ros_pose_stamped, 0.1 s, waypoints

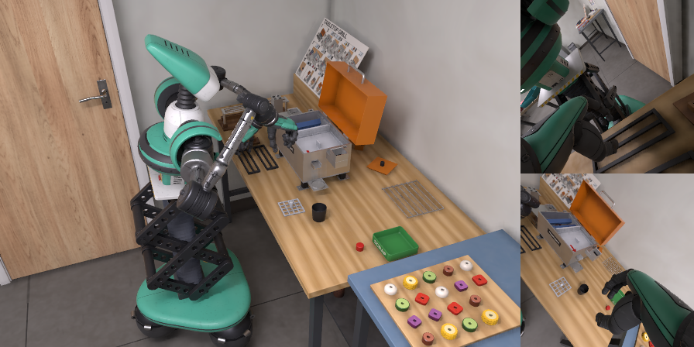R 309 -366 399, 0 0 -100, 94 33 0, 34, tips 15 22 125, 24 71 125, 7 71 125, -10 40 66, -21 39 59. L 308 152 65, -1 0 -100, 100 4 -1, 35, tips 15 -22 124, 24 -72 126, 6 -72 125, -10 -40 66, -22 -39 60. Base. Camera -132 -1656 1265, 22 78 -58, 95 -30 -4
right_pose: {position: {x: 0.3088, y: -0.3662, z: 0.3991}, orientation: {x: -0.578, y: -0.816, z: 0.000, w: 0.000}}
right_gripper: {position: 0.0337}
right_thumb: {thumb_x: 0.0152, thumb_y: 0.0222, thumb_z: 0.1246}
right_index: {index_x: 0.0238, index_y: 0.0713, index_z: 0.1250}
right_middle: {middle_x: 0.0066, middle_y: 0.0707, middle_z: 0.1253}
right_ring: {ring_x: -0.0099, ring_y: 0.0401, ring_z: 0.0658}
right_little: {little_x: -0.0214, little_y: 0.0387, little_z: 0.0592}
left_pose: {position: {x: 0.3078, y: 0.1525, z: 0.0652}, orientation: {x: -0.693, y: -0.721, z: 0.002, w: 0.001}}
left_gripper: {position: 0.0348}
left_thumb: {thumb_x: 0.0148, thumb_y: -0.0220, thumb_z: 0.1244}
left_index: {index_x: 0.0240, index_y: -0.0716, index_z: 0.1260}
left_middle: {middle_x: 0.0063, middle_y: -0.0720, middle_z: 0.1254}
left_ring: {ring_x: -0.0099, ring_y: -0.0400, ring_z: 0.0659}
left_little: {little_x: -0.0216, little_y: -0.0393, little_z: 0.0597}
base: {forward: 0.0000, left: 0.0000, turn_left: 0.000}

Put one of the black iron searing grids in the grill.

right_pose: {position: {x: 0.3090, y: -0.3661, z: 0.3987}, orientation: {x: -0.581, y: -0.814, z: -0.003, w: 0.002}}
right_thumb: {thumb_x: 0.0153, thumb_y: 0.0218, thumb_z: 0.1246}
right_index: {index_x: 0.0238, index_y: 0.0721, index_z: 0.1260}
right_middle: {middle_x: 0.0065, middle_y: 0.0712, middle_z: 0.1253}
right_ring: {ring_x: -0.0099, ring_y: 0.0401, ring_z: 0.0657}
right_little: {little_x: -0.0208, little_y: 0.0387, little_z: 0.0583}
left_pose: {position: {x: 0.3078, y: 0.1525, z: 0.0592}, orientation: {x: -0.693, y: -0.721, z: 0.002, w: 0.002}}
left_gripper: {position: 0.0349}
left_thumb: {thumb_x: 0.0149, thumb_y: -0.0218, thumb_z: 0.1244}
left_middle: {middle_x: 0.0063, middle_y: -0.0719, middle_z: 0.1254}
left_ring: {ring_x: -0.0100, ring_y: -0.0401, ring_z: 0.0654}
left_little: {little_x: -0.0214, little_y: -0.0396, little_z: 0.0590}
base: {forward: -0.0001, left: 0.0004, turn_left: 0.000}
